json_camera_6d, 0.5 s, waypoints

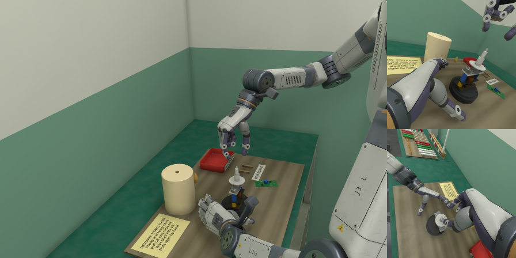R 124 71 966, 14 97 22, -94 20 -29, 22, tips 16 21 124, 15 72 126, 6 44 74, -10 40 66, -21 39 59. L 107 240 990, 41 10 91, 83 36 -42, 96, tips 15 28 114, 21 -121 114, 4 -121 116, -13 -122 112, -28 -118 91. Base. Camera 696, -6 -90 -43
{"right": {"position": [0.124, 0.071, 0.966], "rotation": [0.325, 0.167, -0.931, -0.936, 0.199, -0.291], "gripper": 0.022, "thumb": [0.016, 0.021, 0.124], "index": [0.015, 0.072, 0.126], "middle": [0.006, 0.044, 0.074], "ring": [-0.010, 0.040, 0.066], "little": [-0.021, 0.039, 0.059]}, "left": {"position": [0.107, 0.240, 0.990], "rotation": [0.365, -0.928, -0.068, 0.835, 0.359, -0.418], "gripper": 0.096, "thumb": [0.015, 0.028, 0.114], "index": [0.021, -0.121, 0.114], "middle": [0.004, -0.121, 0.116], "ring": [-0.013, -0.122, 0.112], "little": [-0.028, -0.118, 0.091]}, "base": [0.000, 0.000, 0.000]}

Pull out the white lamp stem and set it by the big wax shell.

{"right": {"position": [0.125, 0.084, 0.972], "rotation": [0.325, 0.167, -0.931, -0.936, 0.199, -0.291], "gripper": 0.022, "thumb": [0.016, 0.021, 0.124], "index": [0.016, 0.072, 0.126], "middle": [0.006, 0.044, 0.074], "ring": [-0.010, 0.040, 0.066], "little": [-0.021, 0.039, 0.059]}, "left": {"position": [0.123, 0.238, 1.013], "rotation": [0.363, -0.929, -0.069, 0.835, 0.358, -0.417], "gripper": 0.096, "thumb": [0.015, 0.017, 0.121], "index": [0.021, -0.108, 0.123], "middle": [0.004, -0.108, 0.125], "ring": [-0.013, -0.108, 0.121], "little": [-0.028, -0.106, 0.101]}, "base": [0.000, 0.000, 0.000]}
